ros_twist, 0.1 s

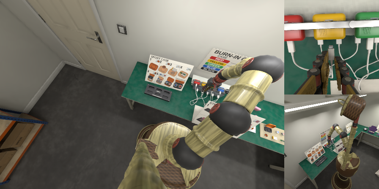R 636 -212 131, 0 0 -100, 1 -100 0, 11. Base. Camera 34 207 1093, 33 13 -93, 35 -94 0

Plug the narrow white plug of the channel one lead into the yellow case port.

twist: {linear: {x: 0.007, y: 0.001, z: -0.003}, angular: {x: 0.01, y: 0.02, z: -0.01}}
gripper: {position: 0.000}
cmd_vel: {linear: {x: 0.000, y: 0.000}, angular: {z: 0.00}}
